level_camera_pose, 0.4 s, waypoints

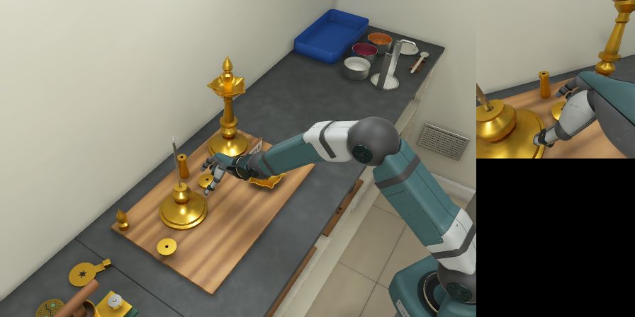R -100 957 873, -64 76 -11, -17 0 98, 55, tips 15 -1 125, 15 94 126, 6 44 70. Base. Camera 1045, 0 71 71, 100 0 0
R475739468436576489483500598055t500500500i500500500m500500500 B500500500

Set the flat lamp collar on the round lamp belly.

R482748482434575494491500600055t500501500m500499503
